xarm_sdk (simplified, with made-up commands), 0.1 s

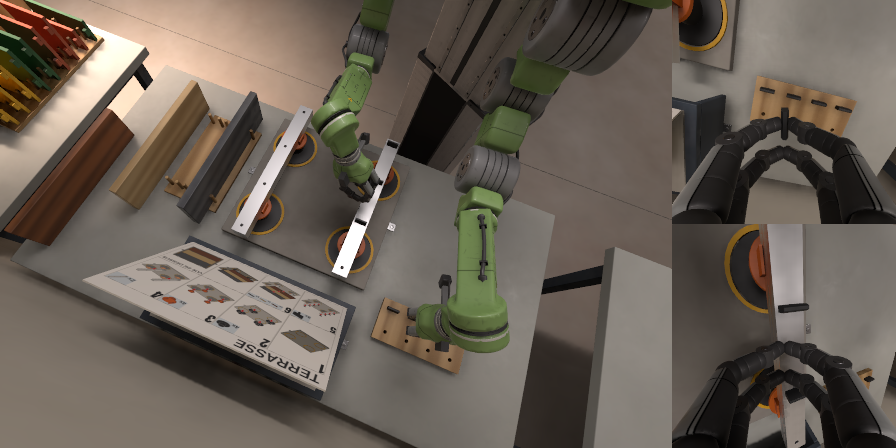R 326 93 936, -18 33 -93, -42 82 38, 0, tips 19 -6 146, 18 7 146, -18 7 146, -18 -6 146. L 437 432 969, 1 0 -100, -67 74 0, 2, tips 19 9 146, 18 -8 146, -18 -5 145, -18 4 145. Base. Camera 634 304 1691, -25 -23 -94, -79 61 6
right.set_servo_cartesian([325.6, 93.4, 935.9, 157.9, -0.2, -152.6])
right.set_gripper_position(0)
right.move_thumb(18.7, -5.7, 145.8)
right.move_index(18.4, 7.2, 146.1)
right.move_middle(-18.4, 6.7, 145.7)
right.move_ring(-18.4, -6.2, 146.0)
left.set_servo_cartesian([436.9, 432.3, 969.5, -179.9, 0.3, -137.8])
left.set_gripper_position(11)
left.move_thumb(18.8, 9.2, 145.9)
left.move_index(18.4, -8.5, 146.4)
left.move_middle(-18.4, -4.9, 145.2)
left.move_ring(-18.4, 4.5, 145.3)
base.move(0.0, 0.0, 0.0)

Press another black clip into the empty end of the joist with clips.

right.set_servo_cartesian([320.0, 118.1, 932.4, 156.4, -0.2, -150.6])
right.set_gripper_position(3)
right.move_thumb(18.7, -2.9, 144.8)
right.move_index(18.4, 3.2, 144.5)
right.move_middle(-18.4, 3.3, 144.3)
right.move_ring(-18.4, -3.3, 144.1)
left.set_servo_cartesian([443.3, 409.8, 969.4, -179.9, 0.3, -147.3])
left.set_gripper_position(0)
left.move_thumb(18.7, -16.6, 130.3)
left.move_index(18.4, 28.9, 121.4)
left.move_middle(-18.4, 27.9, 121.7)
left.move_ring(-18.4, -27.9, 122.1)
base.move(0.0, -0.2, 0.0)
